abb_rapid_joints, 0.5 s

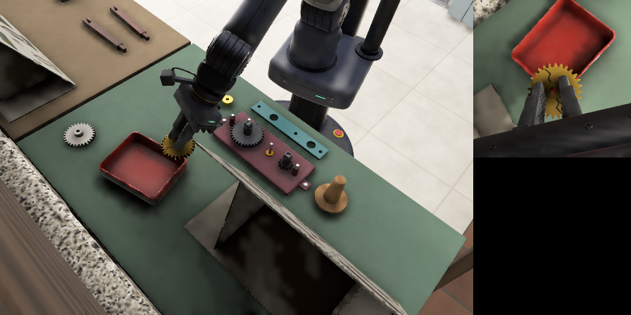R joints 5 36 78 -23 40 -137, 641 -106 109, 43 -29 -85, -56 -83 0, 20. Torso joints 417. Base. Camera 1043 220 761, -53 -24 -81, -48 87 6
MoveAbsJ [4.9,36.4,77.9,-22.9,39.9,-136.7], vmax, fine, tool0;
g_MoveTo 20.2;
Set_torso [417.5];
Set_base [0.0,0.0,0.0];

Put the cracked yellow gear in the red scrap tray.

MoveAbsJ [9.7,47.4,64.3,-23.2,42.4,-135.7], vmax, fine, tool0;
g_MoveTo 0.0;
Set_base [-0.1,0.0,0.0];
